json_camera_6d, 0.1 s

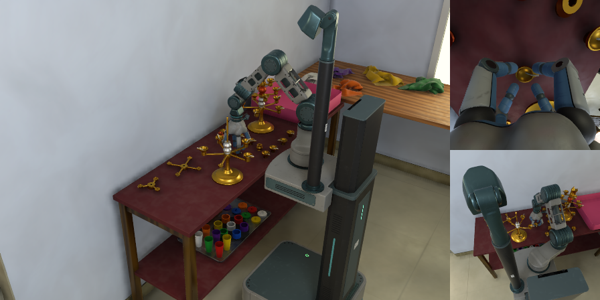R 58 -12 2422, 1 86 51, 17 50 -85, 46, tips 0 -33 158, 33 0 157, 0 32 157, -32 0 158. Base. Camera 1273, 0 -86 -51
{"arm": {"position": [0.058, -0.012, 2.422], "rotation": [0.986, -0.090, 0.142, 0.168, 0.498, -0.851], "gripper": 0.046, "thumb": [0.000, -0.033, 0.158], "index": [0.033, 0.000, 0.157], "middle": [0.000, 0.032, 0.157], "ring": [-0.032, 0.000, 0.158]}, "base": [0.000, 0.000, 0.000]}

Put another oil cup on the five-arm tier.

{"arm": {"position": [0.058, 0.000, 2.429], "rotation": [0.986, -0.090, 0.140, 0.166, 0.497, -0.851], "gripper": 0.044, "thumb": [0.000, -0.030, 0.158], "index": [0.031, 0.000, 0.158], "middle": [0.000, 0.030, 0.157], "ring": [-0.029, 0.000, 0.158]}, "base": [0.000, 0.000, 0.000]}
